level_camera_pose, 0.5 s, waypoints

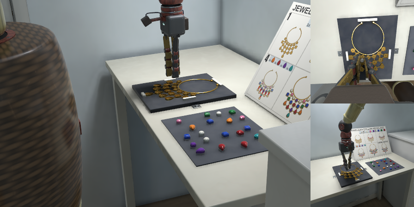R 36 398 1184, 0 100 1, 29 1 -96, 12. Camera 1246, -2 39 92, 100 6 0
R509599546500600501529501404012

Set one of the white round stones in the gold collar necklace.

R509606546500600500529500404000
